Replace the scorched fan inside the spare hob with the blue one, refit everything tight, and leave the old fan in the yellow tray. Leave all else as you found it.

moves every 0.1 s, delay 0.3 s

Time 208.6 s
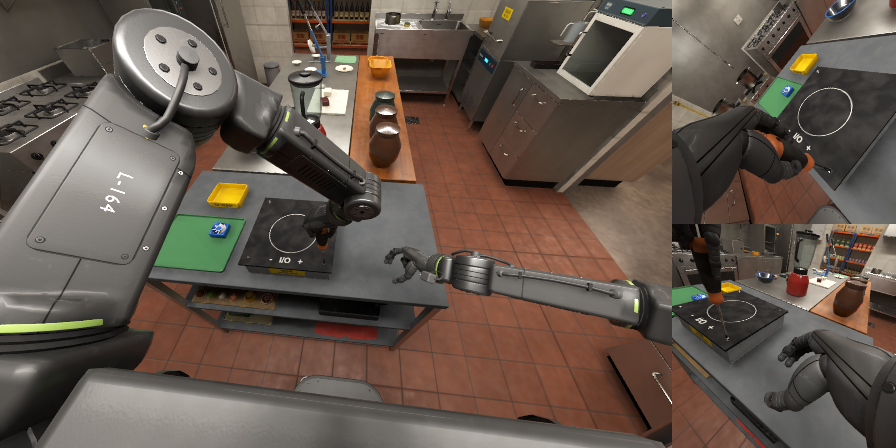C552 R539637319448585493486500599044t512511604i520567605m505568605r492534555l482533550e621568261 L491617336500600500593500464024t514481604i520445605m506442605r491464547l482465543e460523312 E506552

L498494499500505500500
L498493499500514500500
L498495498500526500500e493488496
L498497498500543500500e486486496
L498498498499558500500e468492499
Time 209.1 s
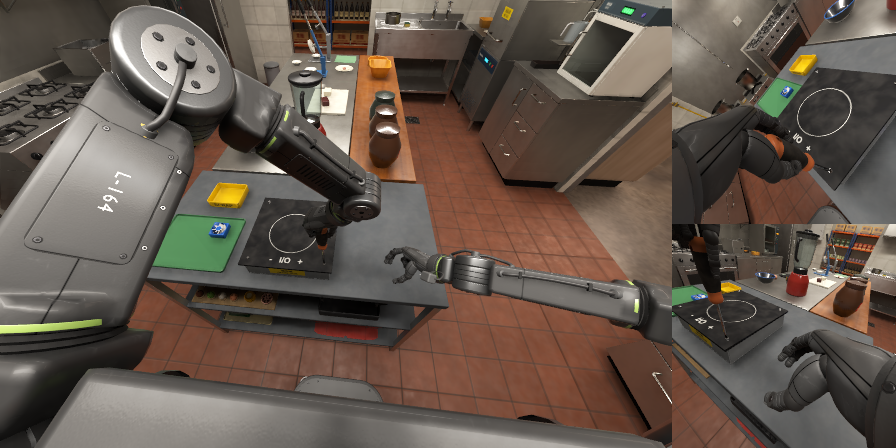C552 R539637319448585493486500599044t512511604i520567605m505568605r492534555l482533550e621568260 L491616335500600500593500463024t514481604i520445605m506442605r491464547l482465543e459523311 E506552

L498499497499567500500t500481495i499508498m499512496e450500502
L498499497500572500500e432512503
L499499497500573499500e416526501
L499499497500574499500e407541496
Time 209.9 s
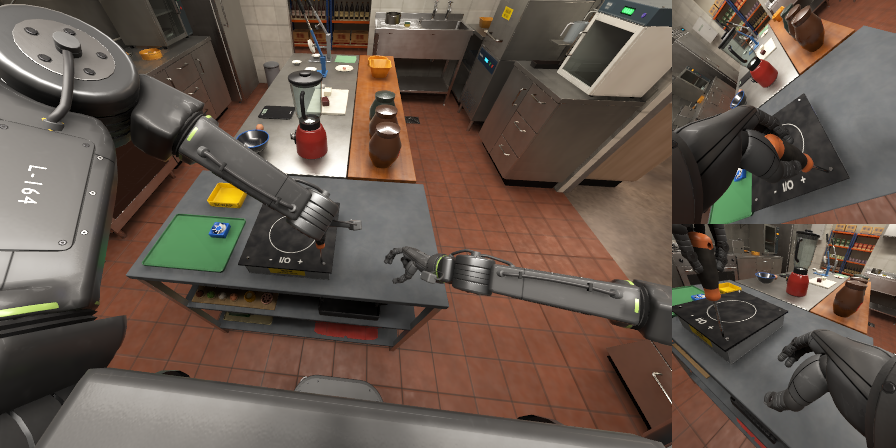C552 R539637319448585493486500599044t512511604i520567605m505568605r492534555l482533550e621568260 L491616335499600498499498400024t513481604i521446605m505442605r491464547l482465543e431525311 E506552

L498498500501561497500e488492491
L500497502501552496500e498494497
L501496504502545497500e493515499
L501497503501543497500e489543501
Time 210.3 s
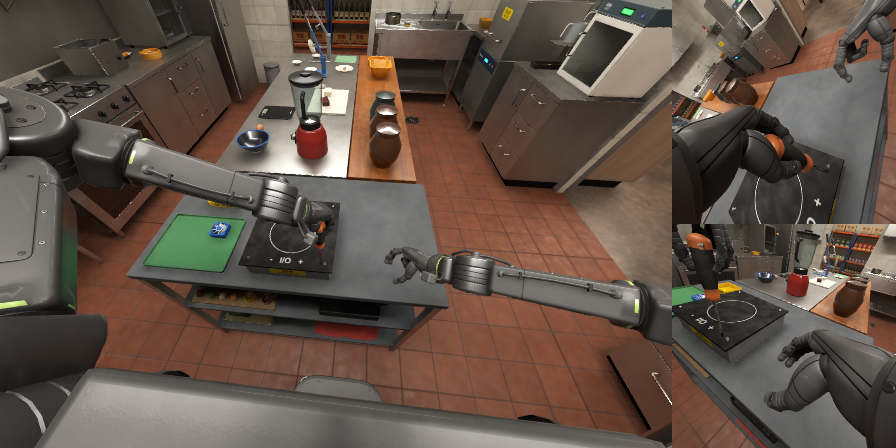C552 R539637319448585493486500599044t512511604i520567605m505568605r492534555l482533550e621568260 L491616334496600498427496432024t513481604i521446605m505442605r491464547l482465543e410536306 E506551

L499498500500552498500
L498498498500560498500
L498498497499558497500t499480495i498507498
L501498497499548497500
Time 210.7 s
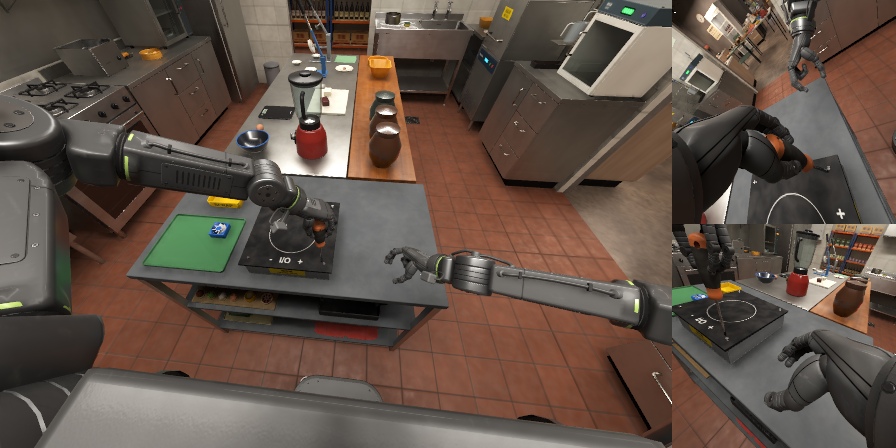C552 R539637319448585493486500599044t512511604i520567605m505568605r492534555l482533550e621568260 L490616335498600500402498480024t513481604i521446605m505442605r491464547l482465543e407539305 E506552

L501498497499531498500
hold
hold
L499499499
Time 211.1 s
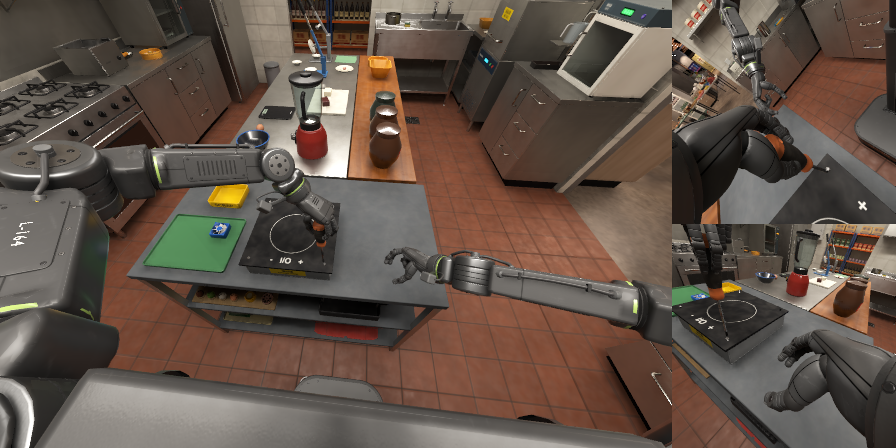C552 R539638318448585493486500599044t512511604i520567605m505568605r492534555l482533550e621569260 L490616334499600500408499539024t512481605i520446605m505442605r491464547l482465543e410552308 E506551

hold
hold
L498500498501500500500
L498500497
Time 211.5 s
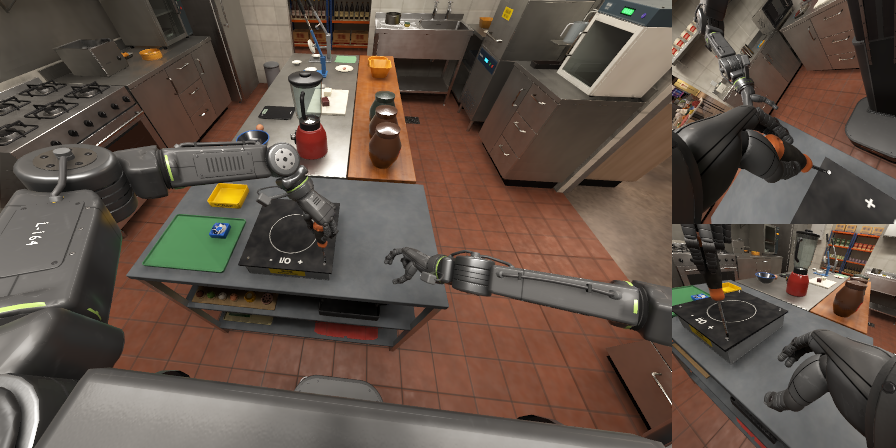C552 R539638318448585493486500599044t512511604i520567605m505568605r492534555l482533550e621569260 L490616334500600500414500551024t512481605i520446605m505442605r491464547l482465543e412554309 E506551

L497501496
L498502497
L498502498
Lt501480494
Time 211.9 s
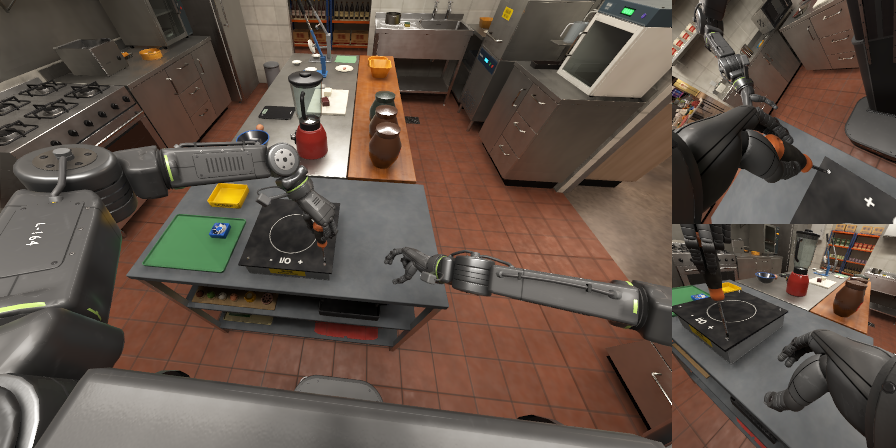C552 R539638318448585493486500599044t512511604i520567605m505568605r492534555l482533550e621569260 L490616334500600500414500551024t512481605i520446605m505442605r491464547l482465543e412554309 E506551

hold
hold
L500501498
hold
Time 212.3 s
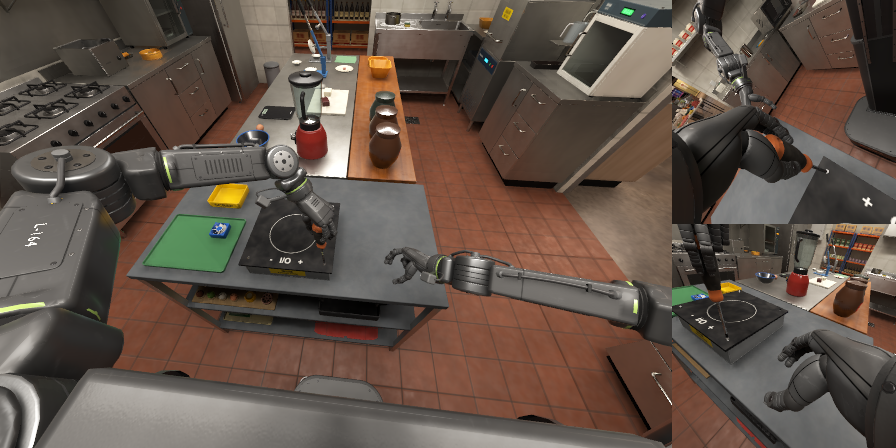C552 R539638318448585493486500599044t512511604i520567605m505568605r492534555l482533550e621569260 L490617334500600500414500551024t512481605i520446605m505442605r491464547l482465543e411554309 E506552

hold
L499501499
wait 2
L500500499500496500500
L500500498500490500500e497496499
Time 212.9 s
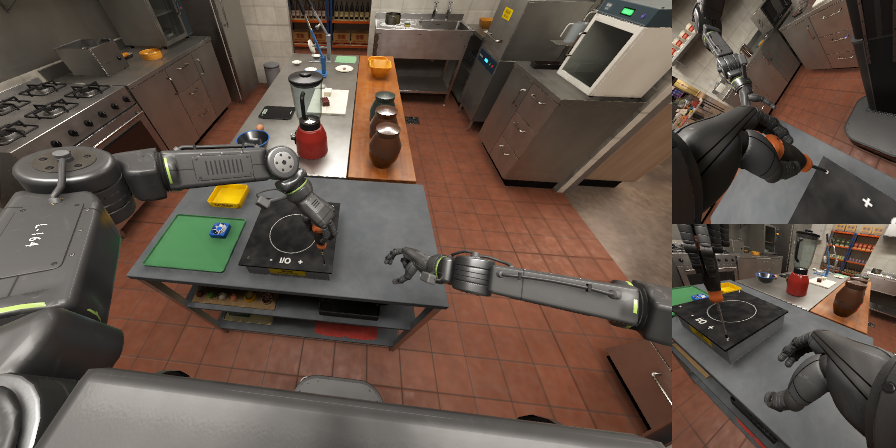C552 R539638319448585493486500599044t512511604i520567605m505568605r492534555l482533550e621569260 L490617334500600500414500551024t512480605i520446605m505442605r491464547l482465543e411554309 E506551

L501500498500479500500
L501500497501468500500
L501501497501456500500e483479489
L502500496501448500500
L503500496500445499500e493468493
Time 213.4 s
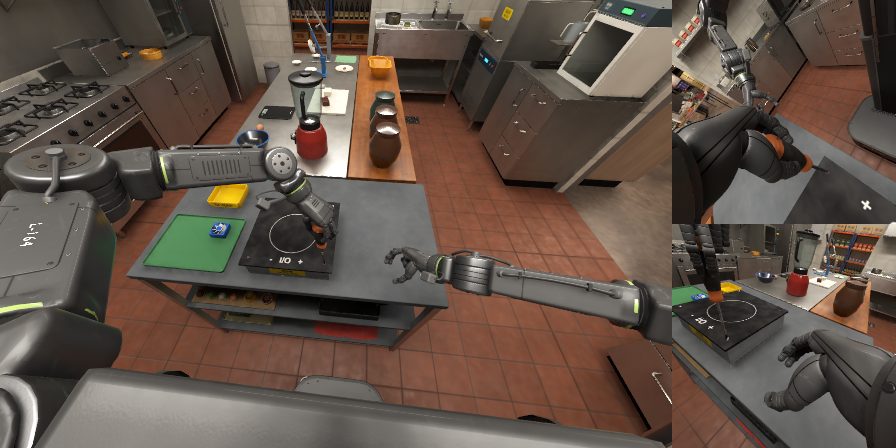C552 R539637319448585493486500599044t512511604i520567605m505568605r492534555l482533550e621568260 L490617334500600500410500543024t512480605i520446605m505442605r491464547l482465543e410552308 E506551

L504500495500446499500e494487495
L505500496500446498500e495508497
L506500499500443499500e498524501
L506499502502440498500e507529507
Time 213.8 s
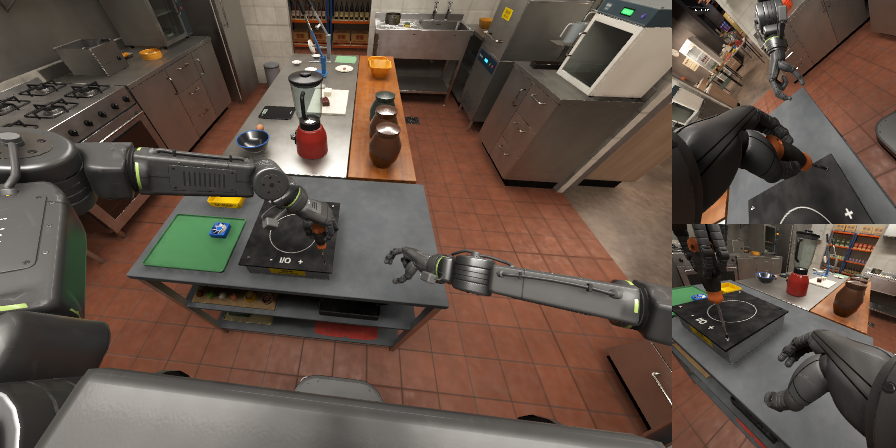C552 R539637319448585493486500599044t512511604i520567605m505568605r492534555l482533550e621568261 L490617333498600501400498492024t512480605i520445605m505442605r491464547l482465543e406545305 E506551

L505499504502437499500e520523515
L505499505503436499500t502480494e532516519
Re499500501 L505499505502436499500e546500525
L504499504502437500500e560479527
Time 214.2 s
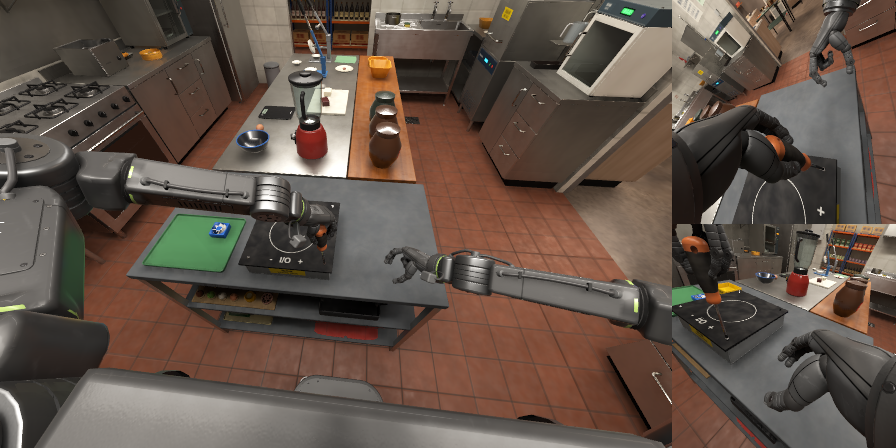C552 R539637319448585493486500599044t512511604i520567605m505568605r492534555l482533550e621568261 L492617332498600498423497437024t512481605i520446605m505443605r491464547l482465543e405548305 E506552

L503500504501437501500e575453525
L501499504501437502500e585439517
L498499505501436502500e587440507
L497499506501436502500e580452499
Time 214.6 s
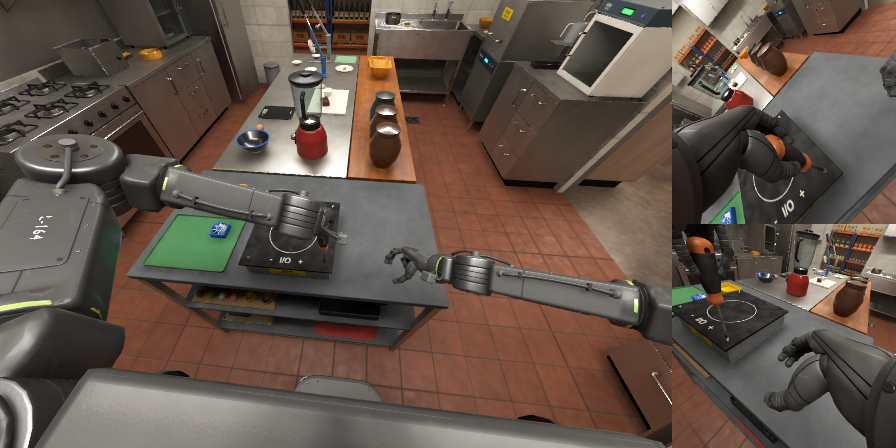C552 R539637319448585493486500599044t512511604i520567605m505568605r492534555l482533550e621568261 L494617334500600498481498402024t513481604i520446605m505443605r491464547l482465543e417550311 E506552

L496499506501436502500e572465494
L496499505501440502500e560477492
L496499503501446501500e548487492
L497499501500460501500e534493494
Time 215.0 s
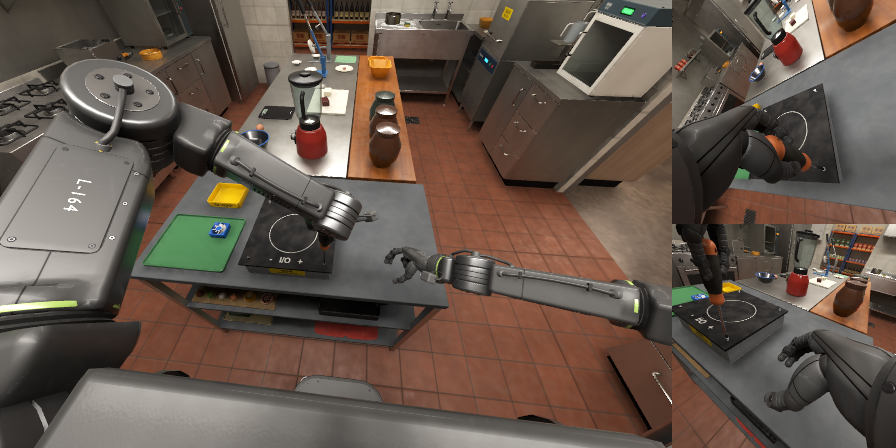C552 R539637319448585493486500599044t512511604i520567605m505568605r492534555l482533550e621568261 L494617335501600498548498412024t513481604i520446605m505443605r491464547l482465543e442531315 E506552

L499499500500476500500
hold
hold
hold
